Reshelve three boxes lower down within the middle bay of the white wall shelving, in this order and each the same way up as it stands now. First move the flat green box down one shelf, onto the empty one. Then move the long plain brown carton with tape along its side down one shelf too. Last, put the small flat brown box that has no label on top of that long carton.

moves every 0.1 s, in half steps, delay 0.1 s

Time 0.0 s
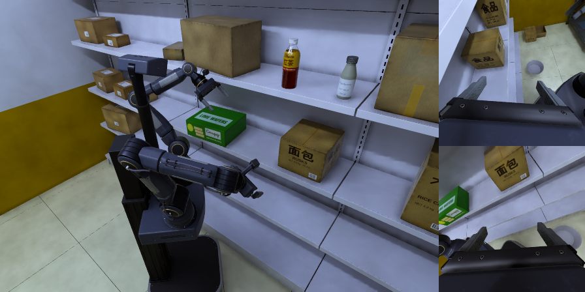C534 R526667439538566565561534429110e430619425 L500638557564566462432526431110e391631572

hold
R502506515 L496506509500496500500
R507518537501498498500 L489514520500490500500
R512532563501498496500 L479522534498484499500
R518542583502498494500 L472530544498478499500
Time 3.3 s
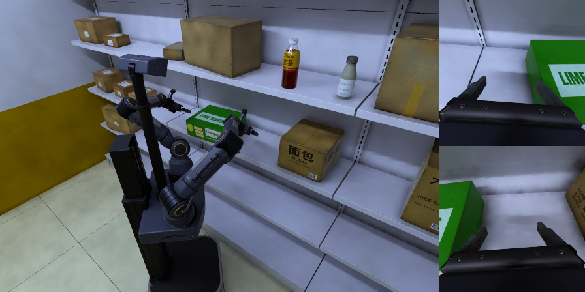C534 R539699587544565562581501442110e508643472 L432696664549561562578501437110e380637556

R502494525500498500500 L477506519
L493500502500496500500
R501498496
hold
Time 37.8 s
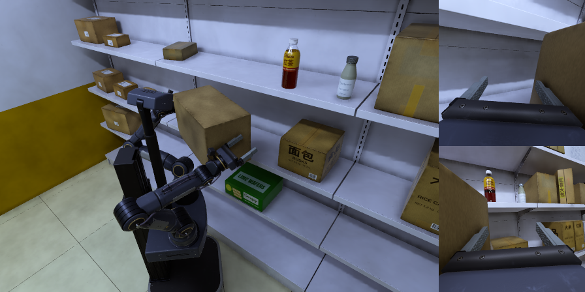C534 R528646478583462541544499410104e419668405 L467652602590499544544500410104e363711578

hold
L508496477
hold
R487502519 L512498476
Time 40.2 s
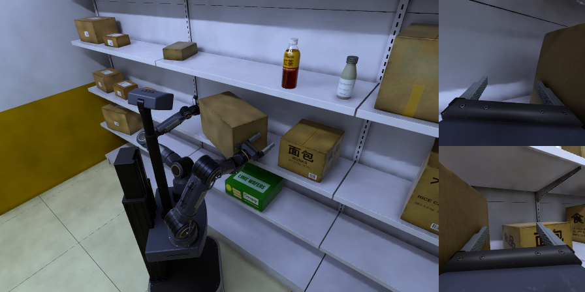C534 R559680538581462544547498412105e484658449 L493686660588501547547501412105e375716602

R506494626503486503500e535530581 L477490550499486498500
R504494629503484503500e530532582 L469490548499484498500
R497494629503482503500e529536580 L457490538501482498500
R491496630503478503500e525542577 L444492531501480498500
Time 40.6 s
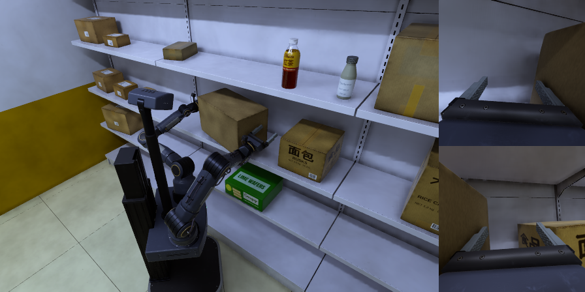C534 R565681561576462553557498418105e493665464 L485686675582501557557501418105e376716604

R483498628503476503500e522544574 L433492520499478498500
R478498624503476503500e518544573 L427492512499476498500
R475498613501478502500 L434494506501478498500e476468450
R473504596501482504500 L451500499500482500500
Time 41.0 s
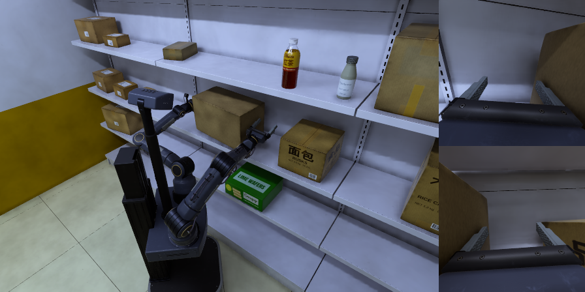C534 R567682584565462565570498429106e500674476 L469688683571500570570501429106e371714595

R471512571503488505500 L470508494498488499500
R470520550503492503500 L486514490499494498500
R471520532 L502518486
R472516520 L510514484
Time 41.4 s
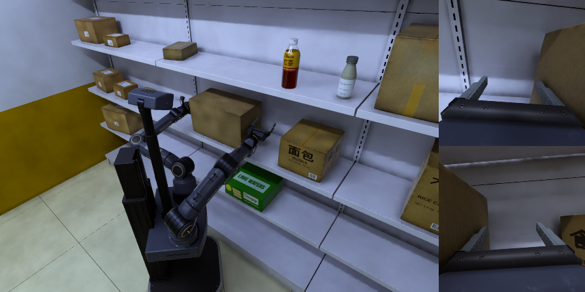C534 R566687594560462570576498435106e504682484 L460693685565500576576501435106e367713589

R473510516 L515506483
hold
R473508518499500502500
hold
hold
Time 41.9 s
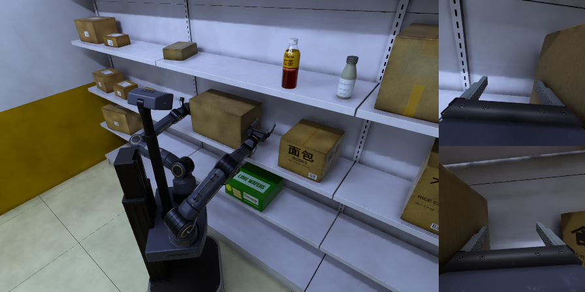C534 R566688594560462570576500435105e504683485 L460694685565500576576498435105e367713589

R484502498 L496498493
R495498480 L475492502503500505500
R501494463 L456478503506498510500
R509486451 L445464506507496512500
